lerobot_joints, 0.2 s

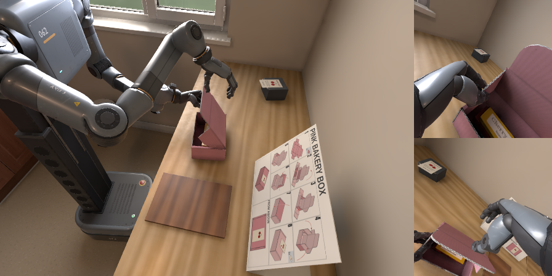R joints 57 25 -53 98 27 -92 68, 617 22 1134, 0 0 -100, 100 -3 0, 61, tips 17 8 123, 27 85 124, 6 85 124, -16 86 121. L joints -7 12 -31 93 -63 -39 153, 577 121 963, 78 -45 -43, -51 -86 -1, 1, tips 17 -37 123, 24 -55 126, 6 -53 124, -13 -48 119. Torso joints 799. Base. Camera 587 -649 1605, 0 67 -74, 100 4 3
{"right_j1.pos": 57.1, "right_j2.pos": 24.8, "right_j3.pos": -53.1, "right_j4.pos": 97.6, "right_j5.pos": 27.5, "right_j6.pos": -92.2, "right_j7.pos": 68.1, "right_grip.pos": 63, "right_thumb_x.pos": 16.6, "right_thumb_y.pos": 8.1, "right_thumb_z.pos": 123.4, "right_index_x.pos": 27.1, "right_index_y.pos": 85.4, "right_index_z.pos": 124.5, "right_middle_x.pos": 5.6, "right_middle_y.pos": 85.3, "right_middle_z.pos": 124.3, "right_ring_x.pos": -16.1, "right_ring_y.pos": 85.6, "right_ring_z.pos": 121.2, "left_j1.pos": -6.7, "left_j2.pos": 11.8, "left_j3.pos": -31.0, "left_j4.pos": 92.7, "left_j5.pos": -62.6, "left_j6.pos": -39.1, "left_j7.pos": 153.1, "left_grip.pos": 1, "left_thumb_x.pos": 17.1, "left_thumb_y.pos": -36.8, "left_thumb_z.pos": 122.8, "left_index_x.pos": 24.1, "left_index_y.pos": -54.7, "left_index_z.pos": 126.0, "left_middle_x.pos": 5.6, "left_middle_y.pos": -53.0, "left_middle_z.pos": 124.4, "left_ring_x.pos": -12.7, "left_ring_y.pos": -47.7, "left_ring_z.pos": 119.5, "t1.pos": 799.1, "forward.pos": 0.0, "left.pos": 0.0, "turn_left.pos": 0.0}

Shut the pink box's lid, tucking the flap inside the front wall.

{"right_j1.pos": 57.3, "right_j2.pos": 24.8, "right_j3.pos": -53.0, "right_j4.pos": 96.9, "right_j5.pos": 27.7, "right_j6.pos": -91.8, "right_j7.pos": 67.8, "right_grip.pos": 63, "right_thumb_x.pos": 16.7, "right_thumb_y.pos": 8.2, "right_thumb_z.pos": 123.4, "right_index_x.pos": 27.5, "right_index_y.pos": 85.8, "right_index_z.pos": 123.8, "right_middle_x.pos": 5.6, "right_middle_y.pos": 85.5, "right_middle_z.pos": 124.2, "right_ring_x.pos": -15.8, "right_ring_y.pos": 85.7, "right_ring_z.pos": 121.4, "left_j1.pos": -6.3, "left_j2.pos": 11.8, "left_j3.pos": -31.3, "left_j4.pos": 91.7, "left_j5.pos": -60.8, "left_j6.pos": -38.5, "left_j7.pos": 151.8, "left_grip.pos": 0, "left_thumb_x.pos": 23.5, "left_thumb_y.pos": -62.0, "left_thumb_z.pos": 112.0, "left_index_x.pos": 22.1, "left_index_y.pos": -26.7, "left_index_z.pos": 112.0, "left_middle_x.pos": 5.6, "left_middle_y.pos": -49.2, "left_middle_z.pos": 122.6, "left_ring_x.pos": -12.9, "left_ring_y.pos": -47.8, "left_ring_z.pos": 119.6, "t1.pos": 798.6, "forward.pos": 0.0, "left.pos": 0.0, "turn_left.pos": 0.0}
